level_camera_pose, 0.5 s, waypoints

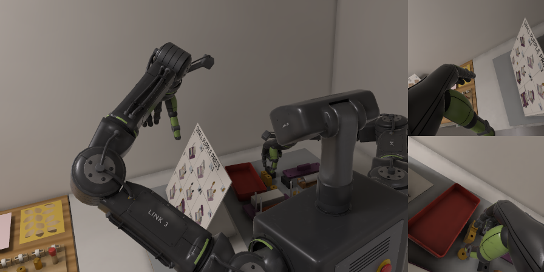R 177 807 1329, -17 98 -6, -35 0 94, 22, tips 15 22 124, 15 73 126, 7 44 74, -10 40 66, -21 39 59. L -131 442 950, 0 100 0, 57 0 -82, 96, tips 15 12 123, 21 -106 124, 4 -106 125, -13 -107 122, -28 -104 102. Base. Camera 912, -3 45 89, 100 8 0
R544702582483598494465500594022t500500500i500500500m500500500r500500500l500500500 L467611487500600500557500418096t500500500i500500500m500500500r500500500l500500500 B500500500

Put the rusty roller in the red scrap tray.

R545688557492600498465499594013t500505500i500494500m499500500
